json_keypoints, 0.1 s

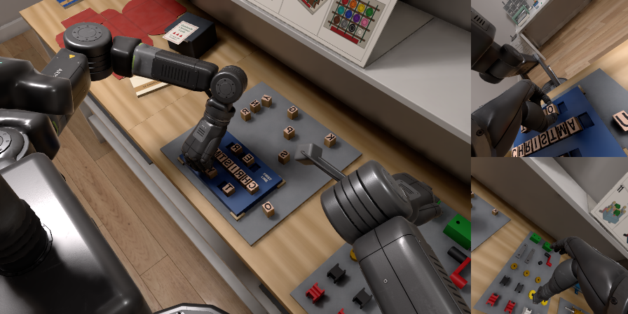R 433 -211 1032, 0 0 -100, 100 0 0, 96, tips 15 -12 123, 21 106 124, 4 106 125, -13 107 122, -28 104 102. L 361 219 826, 2 0 -100, 100 3 2, 6, tips 16 -33 123, 16 -62 126, 7 -45 63, -10 -43 56, -22 -42 51. Base. Camera 115 -338 1612, 32 52 -79, 77 -63 -11
{"right": {"points": [433.5, -210.9, 1152.0, 375.3, -210.9, 1032.1, 491.3, -210.9, 1031.9], "thumb": [15.0, -12.0, 123.1], "index": [21.1, 105.6, 124.2], "middle": [4.0, 106.3, 125.3], "ring": [-12.5, 106.7, 121.6], "little": [-28.1, 104.4, 102.2]}, "left": {"points": [358.7, 219.1, 945.5, 374.3, 219.0, 825.8, 348.3, 218.1, 825.2], "thumb": [15.6, -32.7, 123.4], "index": [15.9, -62.1, 125.6], "middle": [6.8, -45.3, 63.3], "ring": [-10.2, -43.0, 56.3], "little": [-21.8, -42.0, 51.1]}, "base": [0.0, 0.0, 0.000]}

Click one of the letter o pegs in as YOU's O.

{"right": {"points": [434.1, -210.8, 1151.8, 375.7, -210.8, 1032.0, 491.7, -210.8, 1031.6]}, "left": {"points": [358.7, 218.9, 938.2, 370.6, 218.9, 818.4, 350.6, 218.3, 818.0], "thumb": [20.2, -67.9, 106.3], "index": [22.7, -24.6, 105.6], "ring": [-10.3, -43.2, 56.2], "little": [-21.4, -41.3, 51.4]}}
